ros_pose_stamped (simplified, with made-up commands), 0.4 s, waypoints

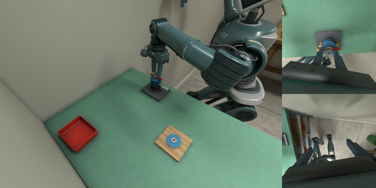R 373 -185 336, 0 0 -100, 0 -100 0, 110. L 385 309 132, 0 1 -100, 80 -60 0, 34. Base. Camera 231 841 521, 30 -65 -70, -92 -39 -3
right_pose: {position: {x: 0.3732, y: -0.1850, z: 0.3358}, orientation: {x: -1.000, y: 0.000, z: 0.000, w: 0.000}}
right_gripper: {position: 0.1100}
left_pose: {position: {x: 0.3846, y: 0.3088, z: 0.1325}, orientation: {x: -0.894, y: -0.449, z: -0.003, w: 0.002}}
left_gripper: {position: 0.0343}
base: {forward: 0.0000, left: 0.0000, turn_left: 0.000}

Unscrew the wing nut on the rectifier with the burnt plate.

left_pose: {position: {x: 0.3832, y: 0.3049, z: 0.1325}, orientation: {x: -0.895, y: -0.447, z: -0.002, w: 0.002}}
left_gripper: {position: 0.0405}
base: {forward: 0.0000, left: -0.0001, turn_left: 0.000}
